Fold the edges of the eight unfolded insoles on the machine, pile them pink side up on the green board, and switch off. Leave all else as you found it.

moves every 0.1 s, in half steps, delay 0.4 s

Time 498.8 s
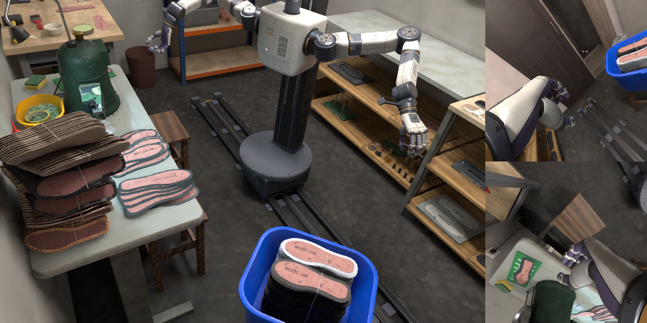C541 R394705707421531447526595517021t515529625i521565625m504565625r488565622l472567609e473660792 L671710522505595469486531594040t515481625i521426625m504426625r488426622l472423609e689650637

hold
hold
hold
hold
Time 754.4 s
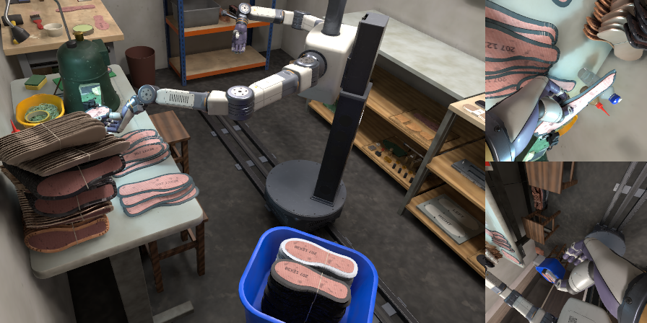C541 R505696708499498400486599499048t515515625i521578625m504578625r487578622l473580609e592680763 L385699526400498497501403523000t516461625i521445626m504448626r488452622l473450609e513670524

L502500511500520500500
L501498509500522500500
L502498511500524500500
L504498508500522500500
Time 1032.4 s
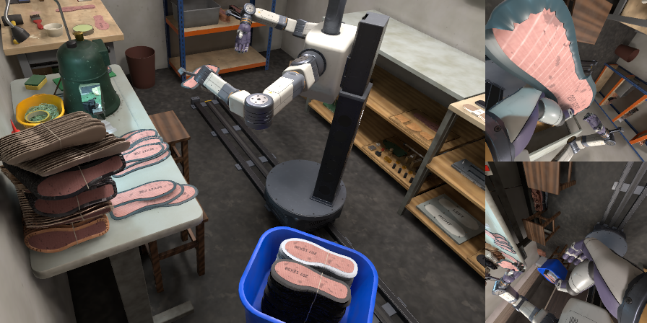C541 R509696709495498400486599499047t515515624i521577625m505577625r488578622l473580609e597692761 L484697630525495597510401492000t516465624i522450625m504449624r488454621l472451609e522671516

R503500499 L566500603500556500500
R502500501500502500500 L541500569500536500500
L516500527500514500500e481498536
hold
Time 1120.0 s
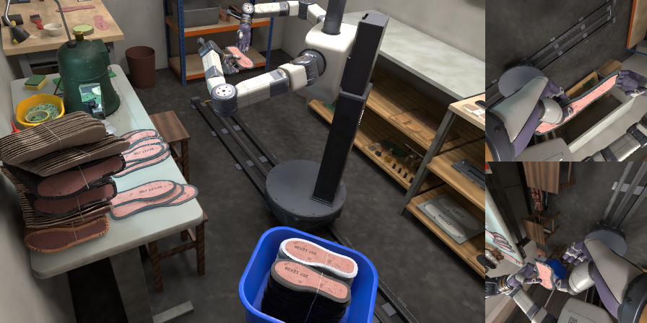C541 R509696708496498400486599499047t515516624i520578625m504577626r488578622l473580609e598665765 L509696662576502565514402486000t515462624i520447625m504449625r488452622l472451609e498682548

hold
Li500509496r500501500
hold
hold
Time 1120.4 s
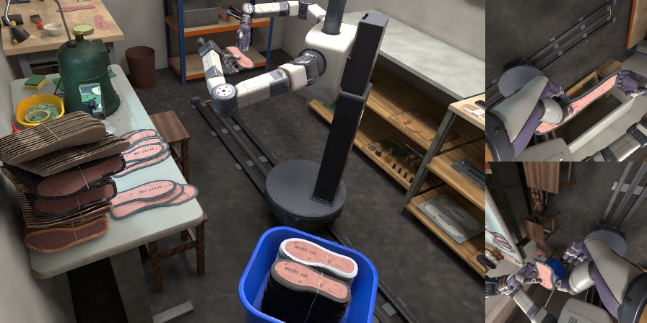C541 R509696708496498400486599499047t515516624i520578625m504577626r488578622l473580609e598665765 L509696662576502565514402486000t515462624i520447625m504449625r488452622l472451609e498682548

hold
R490498473499496496500t500505500i501495500m500495500r500495500l500495500
R482496449501490492500
R480496436501490492500t500505500i500495500m500494500r500495500l500495500
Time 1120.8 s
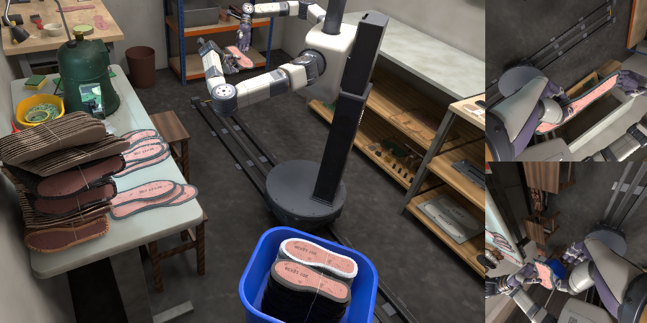C541 R509696708496498400486599499047t515516624i520578625m504577626r488578622l473580609e598665765 L509696662576502565514402486000t515462624i521447625m504449625r487452623l472451609e498682548

R486498444500492494500t500504500i500495500m500494500r500495500l500495500
R496500452t500504500i500495500m500494500r500495500l500495500
R499500460t500504500i500495500m500494500r500495500l500495500e489490494
R502500475t500504500i500495500m500494500r500495500l500495500e494494498
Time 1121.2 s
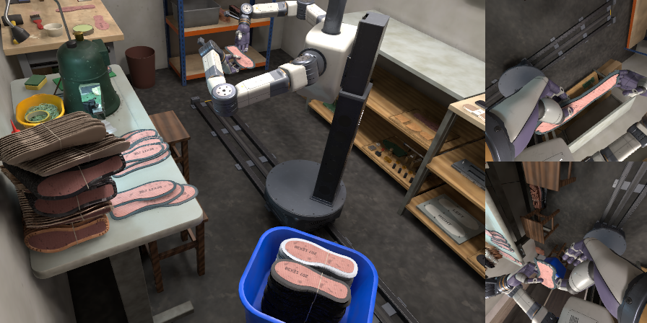C541 R507696702500499400490599499039t515520624i521574625m504573626r488574622l473576609e592664763 L509696662576502565515402486000t515462624i521447625m504449625r487452623l472451609e498682548

Rt500504500i500495500m500494500r500495500l500495500e498496499
R500500500t500505500i500494500m500494500r500495500l500495500
Rt500505500i500494500m500494500r500495500l500495500
Rt500505500i500494500m500494500r500495500l500495500
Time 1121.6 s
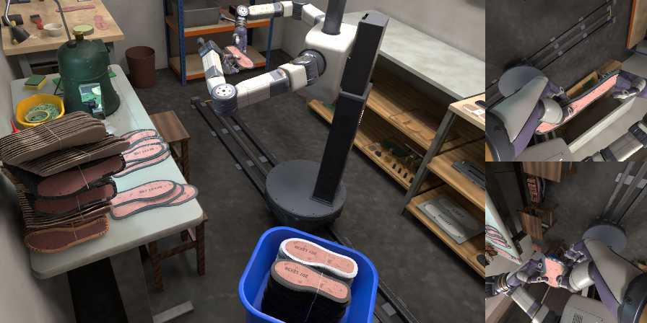C541 R506696693502498400492600498028t515524624i521568626m504566626r488568622l472570609e588663762 L509696662576502565515402486000t515462624i521447625m504449625r487452623l472451609e498682548

Rt500505500i500494500m500494500r500495500l500495500
Rt500505500i500494500m500494500r500495500l500495500
Rt500505500i500494500r500495500l500495500
Rt499505500i500494500r500495500l500495500
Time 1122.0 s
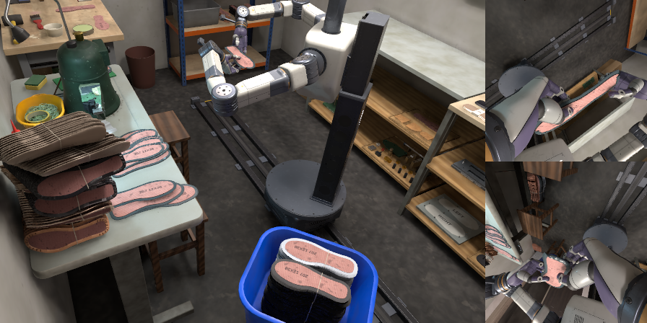C541 R506696692502498400492600498015t515530625i521560626m504558626r488562622l472563609e589663762 L509696662576502565514402486000t515462624i521447625m504449625r487452623l472451609e499682548

Rt499505500r500495500l500495500
Rt500504499i500497499m500497499r500492500l501493500
Rt501509497i499495498m500496498
Rt502514495i499493497m500495497
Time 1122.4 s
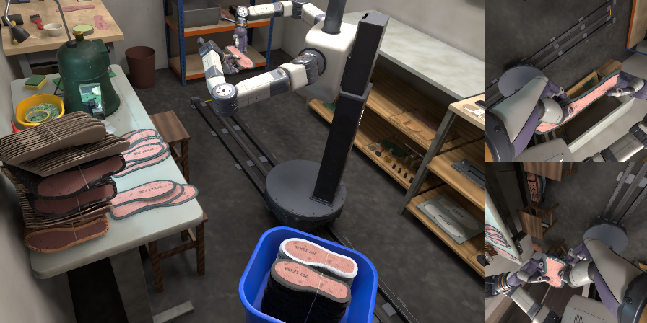C541 R506696692502498400492600498003t516535625i521554626m504552626r488556622l472558609e588663762 L509696662576502565514402486000t515462624i521447625m504449625r487452623l472451609e499682548

Ri499493497
Rt501514495i499491496m500493497
hold
Ri499491497
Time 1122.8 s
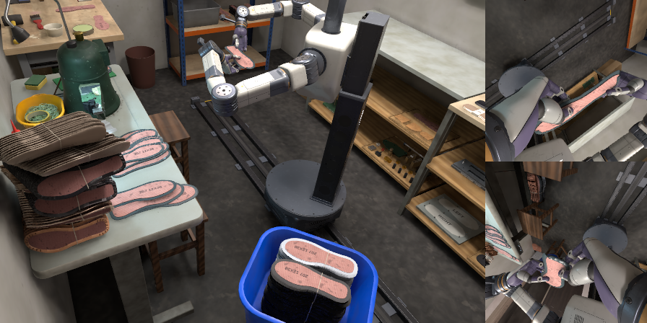C541 R506696692502498400492600498000t515537625i521552626m504551626r488547622l473550609e588663762 L509696662576502565515402486000t515462624i521447625m504449625r487452623l472451609e499682548

hold
hold
hold
Lt500489496i500507497m500503498r500501499
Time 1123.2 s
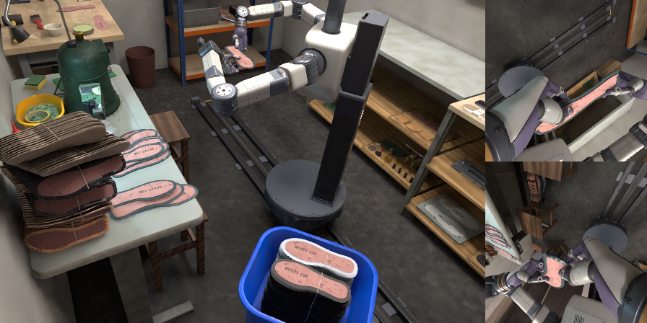C541 R506696692502498400491600498000t515537624i521552625m504551626r488547622l473549609e588663762 L509696662576502565514402486000t515462624i521447625m504449625r487452623l472451609e499682548

Lt500496499i500502499m500501500
Lt500501500i500499500m500499500r500499500l500499500
Lt500503500i500497500m500497500r500497500l500496500
Lt500505500i500495500m500495500r500496500l499495500
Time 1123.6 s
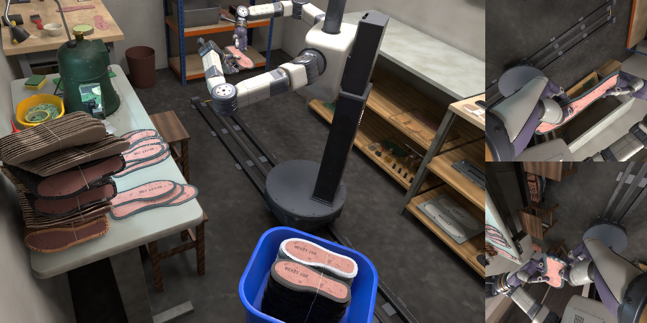C541 R506696692502498400491600498000t515537624i520552626m504550626r488547622l473549609e589663762 L509696662576502565514402486000t515462624i521447625m504449625r487452623l472451609e499682548

Lt500517500i500484500m500486500r499475501l499479500
Li500483500m500481500r500476500l500477500
Lt499511500m500486500r501481500
Lm500491500r501494498l501492499
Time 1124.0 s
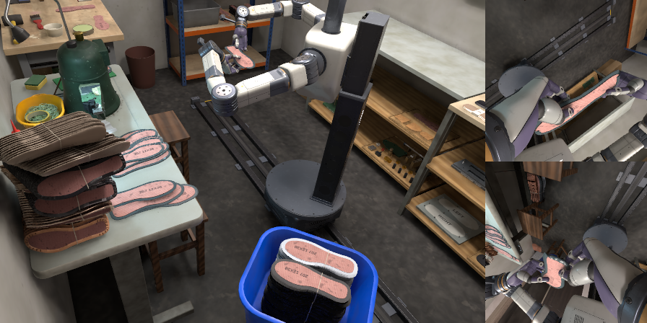C541 R506696692502498400491600498000t515537624i520552626m504550626r488547622l473549609e589663762 L509696662576502565514402486004t516464624i521444625m504447625r487450622l472448609e499682548

hold
hold
hold
hold
